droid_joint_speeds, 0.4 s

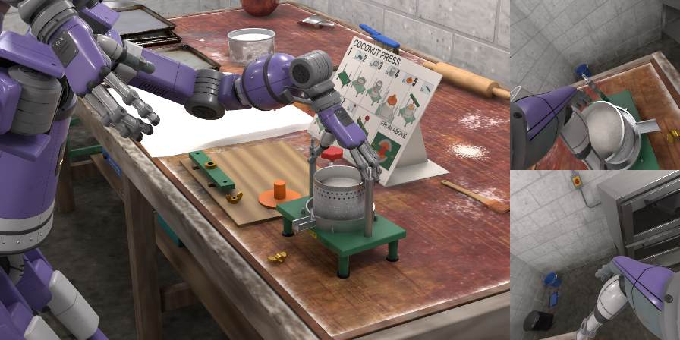R joints 90 131 -28 122 105 -76 114, 302 -458 1324, 72 32 -61, 12 -93 -34, 96, tips 15 -12 123, 21 106 124, 4 106 125, -13 107 122. L joints 78 20 -41 82 48 -84 -1, 596 71 969, -8 9 -99, -78 62 12, 96, tips 15 24 116, 21 -118 117, 4 -118 118, -13 -119 114. Torso joints 462. Base. Camera 482 -1534 1678, -3 92 -40, 100 3 -3

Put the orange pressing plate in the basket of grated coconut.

[0.00, 0.00, 0.00, 0.00, 0.00, 0.00, 0.00, 0.00, 0.000, 0.000, 0.000, 0.000, 0.000, 0.000, 0.000, 0.000, 0.000, 0.000, 0.000, 0.000, 0.21, -0.04, 0.06, 0.00, 0.08, -0.22, 0.04, 0.00, 0.000, 0.000, 0.000, 0.000, 0.000, 0.000, 0.000, 0.000, 0.000, 0.000, 0.000, 0.000, 0.000, 0.000, 0.000, 0.000]
